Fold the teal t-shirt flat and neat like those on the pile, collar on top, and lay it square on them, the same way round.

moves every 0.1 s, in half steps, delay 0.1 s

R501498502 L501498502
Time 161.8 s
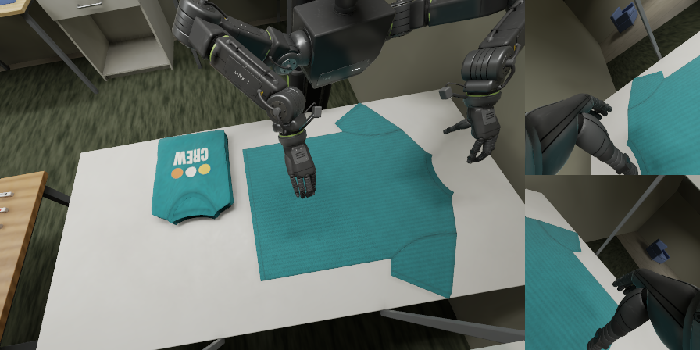C563 R516645322500600500532500405080t513490603i518589604m503590605r489590602l476588586e455583395 L621645341500600500468500595081t513510603i518411604m503410605r489410602l476412586e663594422

B502497495
B508491483
B517482468
B524474454
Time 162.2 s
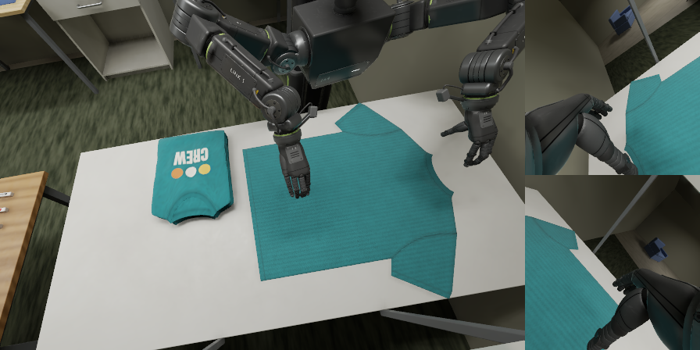C563 R510644321500600500529500404080t513490603i518589604m503590605r489590602l476588586e453583395 L616645336499600500471500596081t513510603i518411604m503410605r489410602l476412586e660594417

B529467442
L493500498 B532462434
R496498506 B533460431
B533461432
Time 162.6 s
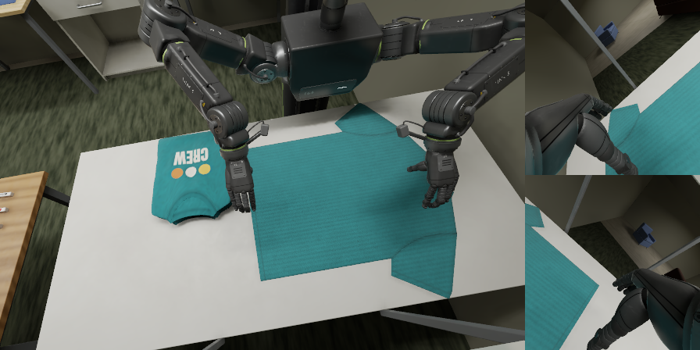C563 R474645312500600501511501401080t513490603i518589604m503590605r489590602l476588586e434583397 L582646308500600500489499599081t513510603i518411604m503410605r489410602l476412586e642594384

B530465437
B526470446
B520477459
B513486475
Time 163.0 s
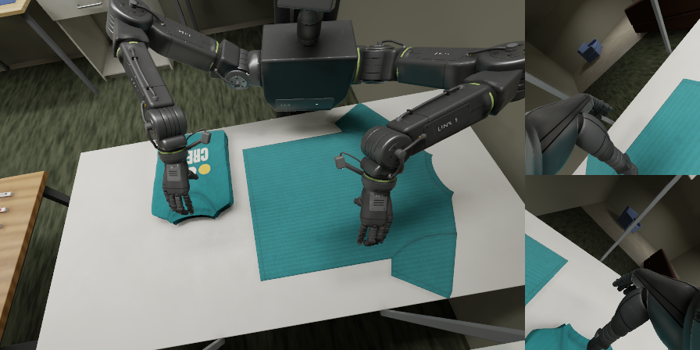C563 R438645313501600501493501400080t513490603i518589604m503590605r489590602l476588586e413583404 L543645290500600500507500600081t513510603i518411604m503410605r489410602l476412586e616594352

B505494490
hold
hold
hold
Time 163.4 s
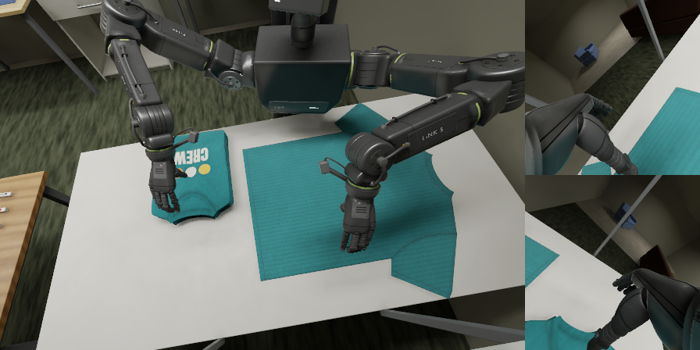C563 R433644314500600500490500400080t513490603i518589604m503590605r489590602l476588586e408583406 L538645288500600500510500600081t513510603i518411604m503410605r489410602l476412586e609594345

hold
hold
hold
hold
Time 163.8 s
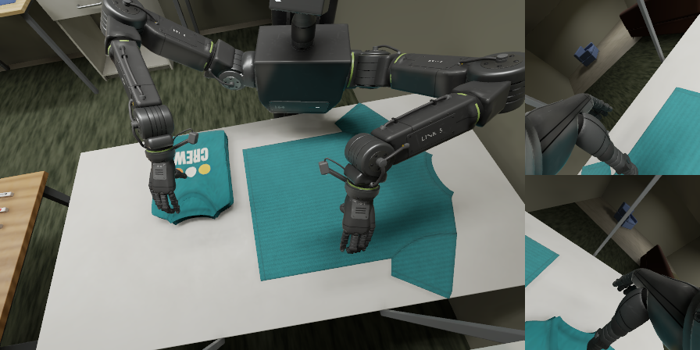C563 R433645313500600500490500400080t513490603i518589604m503590605r489590602l476588586e408583405 L537645287500600500510500600081t513510603i518411604m503410605r489410602l476412586e608594344

L520504497500506500500t500499500i500501500r500501500l500501500
L536512489500510500500t500492502i500504501m500502500r500504500l500502501
L555520482500516500500t500498501i500502501r500502500l500501501
L567524479500520500500t500489502i500506501m500503500r500505500l500503502
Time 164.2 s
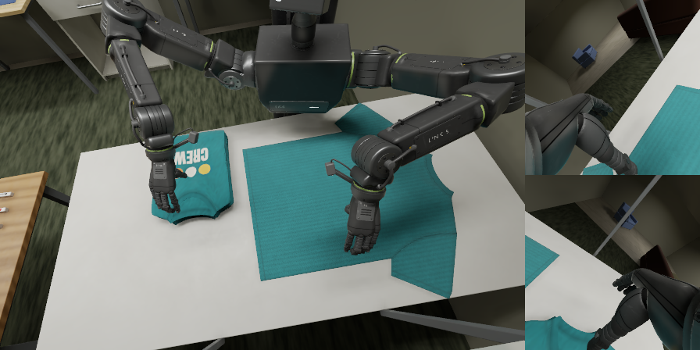C563 R433645314500600500490500400080t513490603i518589604m503590605r489590602l476588586e408583405 L541647286500600500514500599081t513507604i518413605m503411605r490412602l476414586e610596345

L579528477500524500500t500481502i500510502m500505501
L588532473500526500500t500497500i500505500m500505500r500505500l500502501e560542529
L596536471498528501500t500503499m500505500r500504500l500503502
L601542469498530501500t500505498i500500499m500504499r500505500l500504502
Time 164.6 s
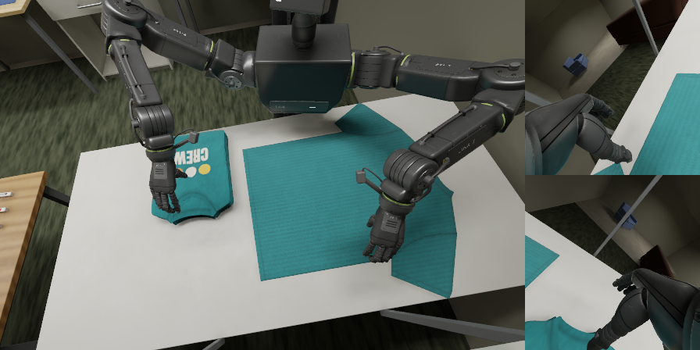C563 R433645314500600500490500400080t513490603i518589604m503590605r489590602l476588586e408583405 L555652281500600501528499596064t513496606i518421606m503417606r490417602l476417588e621603349

L607548466500532500500i500502500m500505500r500505500l500504502
L611552465500532500500t500497500i500504500m500505500r500505500
L610558463500532500500t500496500i500504500m500505500r500505500l500504502
L610562463498532501500t500495500i500504500m500505500r500505500l500504502e521546511
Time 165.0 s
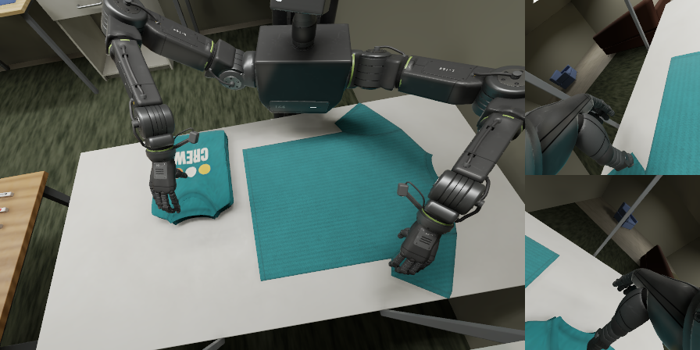C563 R433644314500600500490500400080t513490603i518589604m503590605r489590602l476588586e408583405 L573661275500600501547499588063t513498605i518423606m503422605r490423602l476421590e630613354

L608566464497532499500i500504500m500505500r500505500l500504501e511542502
L607568466497532499500t500496500i500504500m500505500l501504501
L601566469497532499500t500493500m500502500
L594564471497530499500t501480498i500510500m500505500
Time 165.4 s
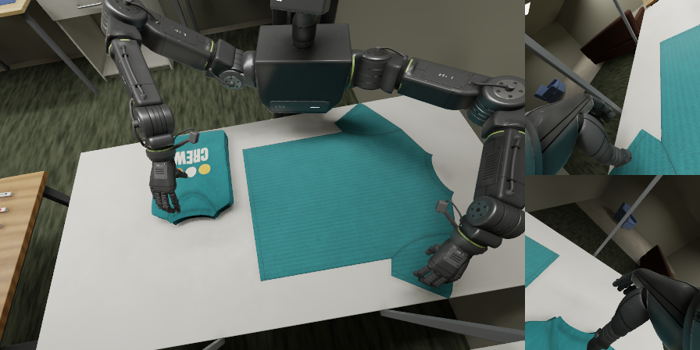C563 R433644314500600500490500400080t513490603i518589604m503590605r489590602l476588586e408583405 L592673268499600501563500578053t513493605i518428605m503428605r490428602l477429593e633621355

L586562472497526499500t500496500i500502500m500502500l499498499
L576558476497524499500t500505500i500499500m500501500l499497499
L564548478499520498500m500499500
L551540483499516498500i500498500
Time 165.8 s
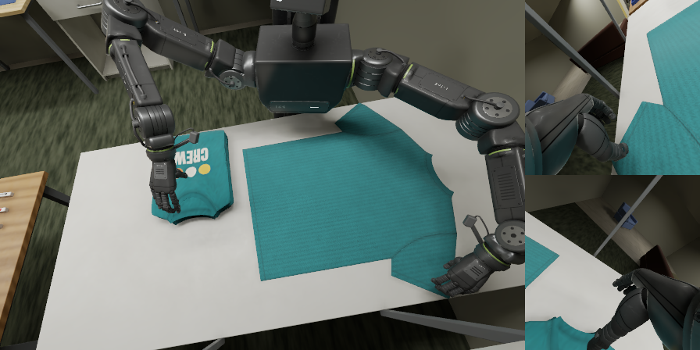C563 R433644314500600500490500400080t513490603i518589604m503590605r489590602l476588586e408583405 L608684263499600500575500566045t513488604i518431606m503430605r490429602l478430593e630629351

L533524490499510498500
hold
hold
hold
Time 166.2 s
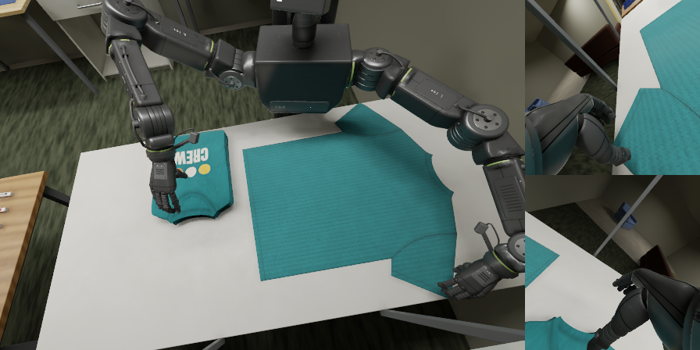C563 R433644314500600500490500400080t513490603i518589604m503590605r489590602l476588586e408583405 L613688261500600500579500562050t513492604i518429606m503430605r490429602l478430593e625633346

L499498503
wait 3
L500496504
hold
hold
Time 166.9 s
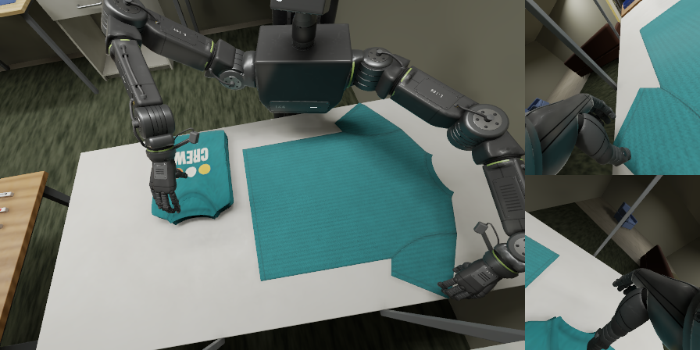C563 R433644314500600500490500400080t513490603i518589604m503590605r489590602l476588586e408583405 L613688261500600500579500562050t513492604i518429606m503430605r490429602l478430593e625633346

L499498503
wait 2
R497498503
R486496503499502498500
R466492506497504497500
R441490509493506494500
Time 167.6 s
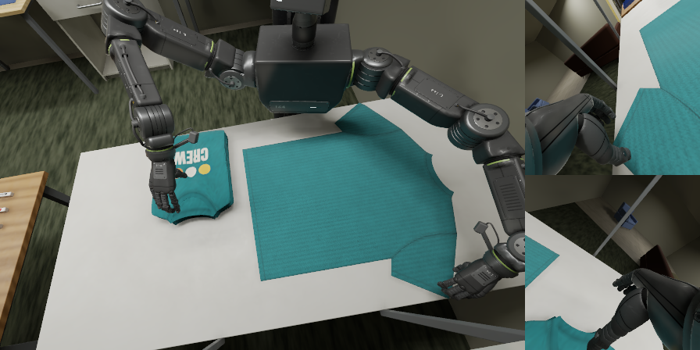C563 R433644314500600500490500401080t513490603i518589604m503590605r489590602l476588586e408583406 L613688261500600500579500562050t513492604i518429606m503430605r490429602l478430593e626633346

R418492516492508490500
R403502519490508485500e455572551
R397516521491506482500e452592548
R404538519492500478500e450616542 L499498503
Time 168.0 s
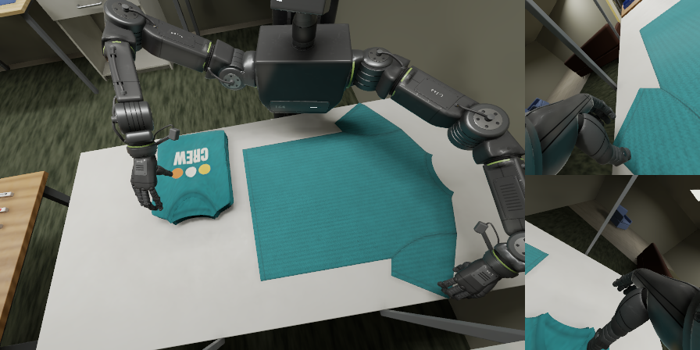C563 R420643316506600496486497401080t513490603i518589604m503590605r489590602l476588586e401592413 L613688261500600500579500562050t513492604i518429606m503430605r490429602l478430593e626633346

R425560511493492475500e453634522
R457582493492480473500e459652494
R501596470492468473500e469658463
R551600442491452476500e485658425 Le499502498
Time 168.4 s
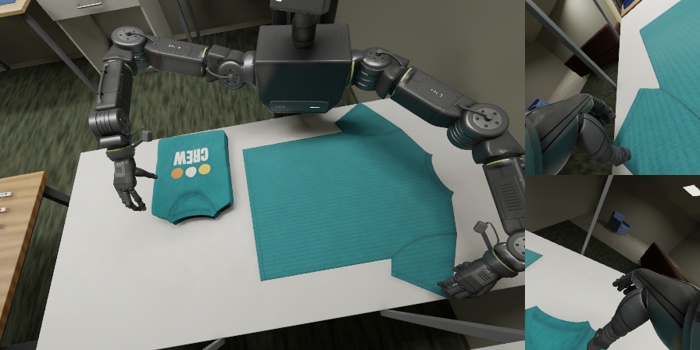C563 R406652317522597491488493401080t513490603i518589604m503590605r489590602l476588586e393615419 L613688261500600500579500562050t513492604i518429606m503430605r490429602l478430593e626633346

R603592421489438481500e502642390
R649570402485426489500e522618359 Le495494498
R685542396481418501500e542584337
R707514401476414511500e559544326
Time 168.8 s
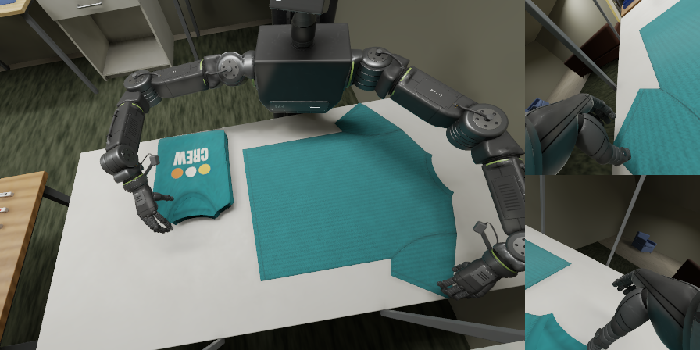C563 R421669304537593495521487403080t513490603i518589604m503590605r489590602l476588586e392640402 L613688261500600500579500562050t513492604i518429606m503430605r490429602l478430593e626634346

R711492415473412519500e572504328
R705474432469414526500e581472340
R688464449469420531500e586450359
R664460464470428535500e586434382
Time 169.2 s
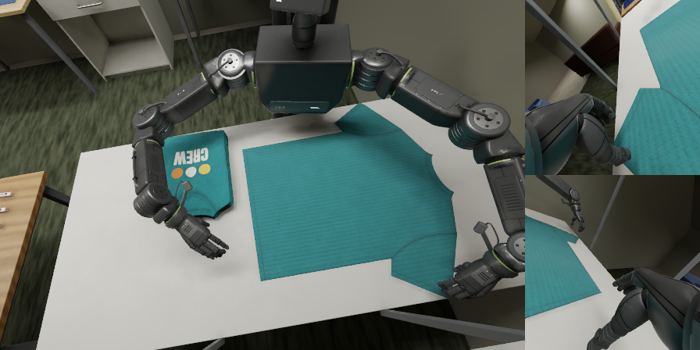C563 R457670288530596501569479431080t513490603i518589604m503590605r489590602l476588586e404644372 L613688261500600500578500562050t513492604i518429606m503430605r490429602l478430593e626633346

R634460476472440534500e582434405
R603464485474450533500e571436428
R576470491478462527500e560446450
R549478494484474521500e543460467
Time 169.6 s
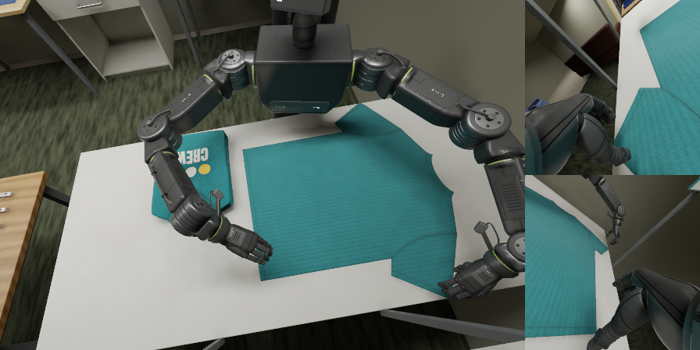C563 R482663282510599492594488467080t513490603i518589604m503590605r489590602l476588586e418633354 L613688261500600500579500562050t513492604i518429606m503430605r490429602l478430593e626632346

R527486498492486512500e527474481
Re514488491
hold
hold
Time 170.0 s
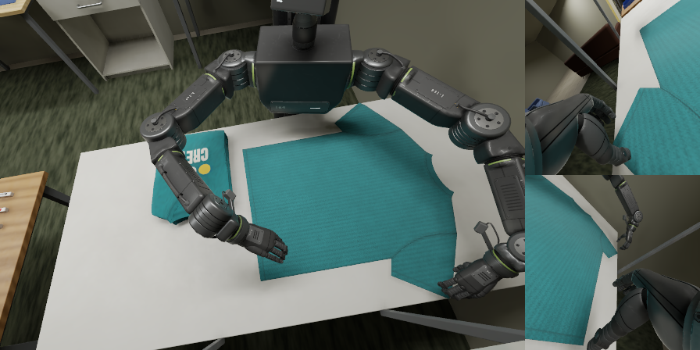C563 R489661281502599486598496480080t513490603i518589604m503590605r489590602l476588586e423627350 L613688261500600500579500562050t513492604i518429606m503430605r490429602l478430593e626633346

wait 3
R497498503
R498496505
hold
R497498503
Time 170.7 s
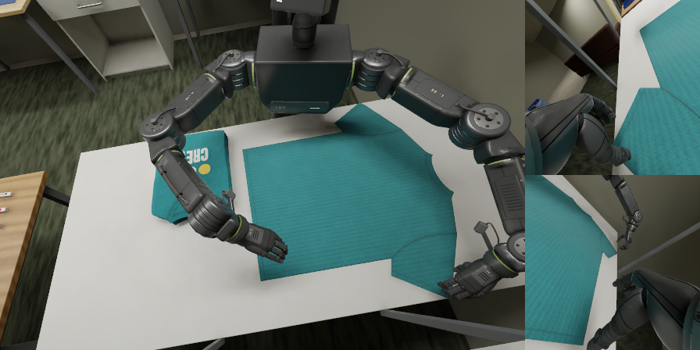C563 R489660281502599486598495479080t513490603i518589604m503590605r489590602l476588586e423627350 L613688261500600500579500562050t513492604i518429606m503430605r490429602l478430593e626633346

hold
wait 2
R500508500500496500500t500501500i500499500r500498500l500499501
R500520496503494501500t500509502i500495501m500497500r500494500l500496502
R502532489504494500500t500502501i500498501m500498500r500498500l500499501
